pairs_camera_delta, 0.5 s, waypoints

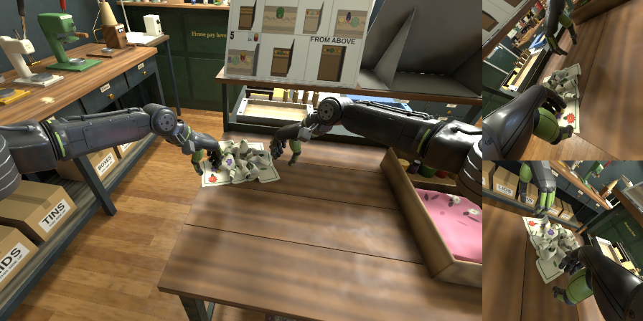R 131 -6 692, -1 76 65, -74 -44 51, 36, tips 15 21 124, 21 72 125, 4 72 125, -12 73 122, -28 75 109. L -99 22 673, -2 76 65, -80 38 -47, 36, tips 15 -21 124, 21 -72 125, 4 -73 125, -13 -73 122, -28 -75 109. Base. Head 0 40. Camera 538, 2 -76 -65

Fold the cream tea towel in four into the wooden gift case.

R: position x=-25 y=+15 z=+31 rotation rx=+0.3 ry=-4.6 rz=-4.0 thumb thumb_x=+0 thumb_y=+0 thumb_z=+0 index index_x=+0 index_y=+0 index_z=+0 middle middle_x=+0 middle_y=+0 middle_z=+0 ring ring_x=+0 ring_y=+0 ring_z=+0 little little_x=+0 little_y=+0 little_z=+0 | L: position x=+4 y=+9 z=+26 rotation rx=+0.2 ry=+0.0 rz=-0.1 grip=+1 thumb thumb_x=+0 thumb_y=+0 thumb_z=+0 index index_x=+0 index_y=+0 index_z=+0 middle middle_x=+0 middle_y=+0 middle_z=+0 ring ring_x=+0 ring_y=+0 ring_z=+0 little little_x=+0 little_y=-1 little_z=+1 | base forward=+0 left=+0 turn_left=+0.0
